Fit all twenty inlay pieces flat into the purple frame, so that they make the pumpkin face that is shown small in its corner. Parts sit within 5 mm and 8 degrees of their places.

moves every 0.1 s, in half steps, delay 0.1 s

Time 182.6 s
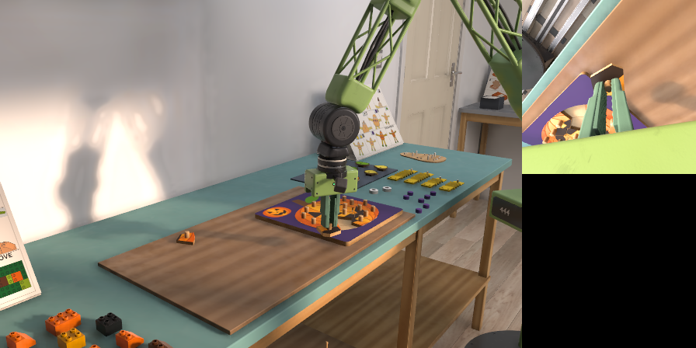C516 R539611522500600500406500467010e599451540

R535500594500532500500
R535500594501532498500
R532500591501530498500
R530500581500526500500
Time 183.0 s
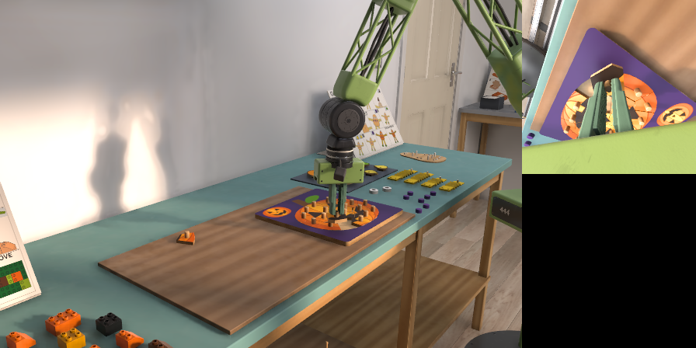C516 R546611542500600500401500490010e601446553

R524504560500520500500
R516506539502514499500
R507516519
R502524506
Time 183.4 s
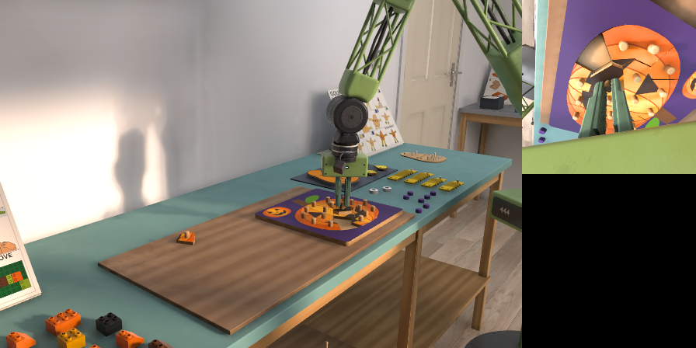C516 R552612556500600500400500506010e602445561

R498526501
R500520500
hold
R500502500
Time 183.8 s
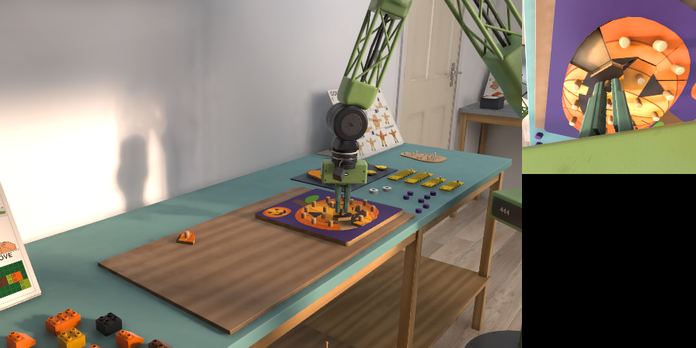C516 R552617557500600500400500506010e598448561

hold
hold
hold
R501502502500498500500
R501506502
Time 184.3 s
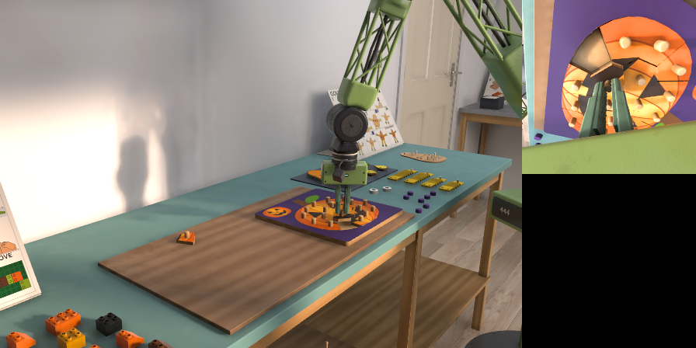C516 R552617557500600500400500506010e598448561

R501510502
R500510500
R500508500
R500506500
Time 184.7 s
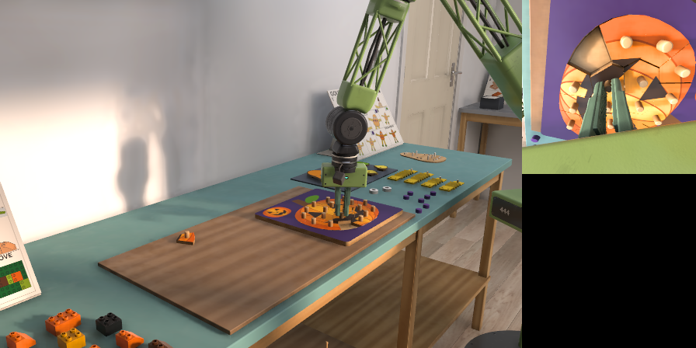C516 R552619557500600500400500505010e597449561

R500506500
hold
hold
hold
R500500500500502500515
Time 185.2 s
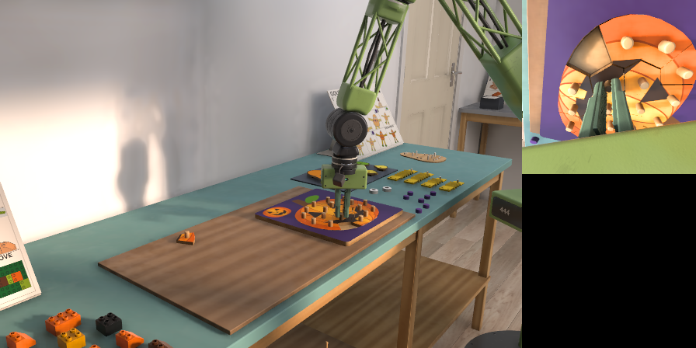C516 R552620557500600500400500505010e596450561

hold
hold
hold
hold
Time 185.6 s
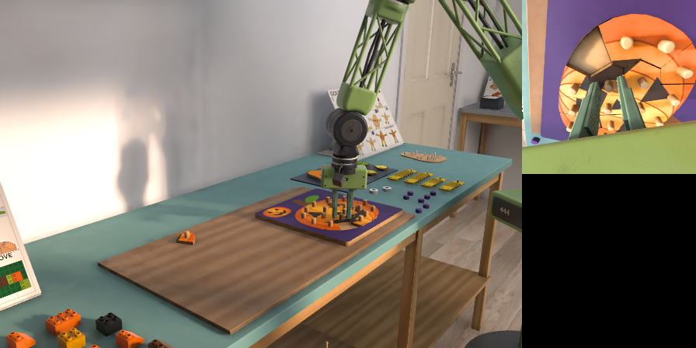C516 R552620557500600500400500506026e596450561

hold
R500494500
R500484500500498500500
R493474498
R480470495
R456476489
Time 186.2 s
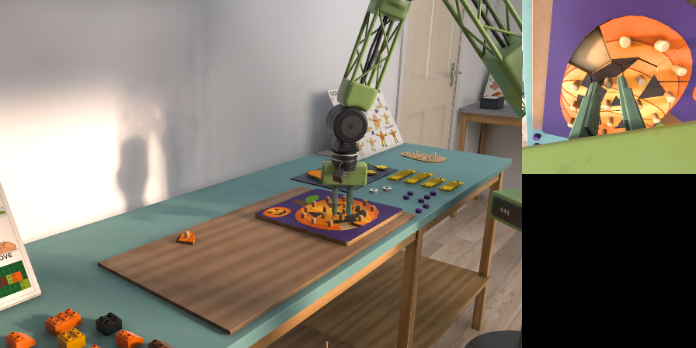C516 R551617557500600500400500505026e598448562

R427490480500498500500
R406500473
R395500472500498500500
R393500470
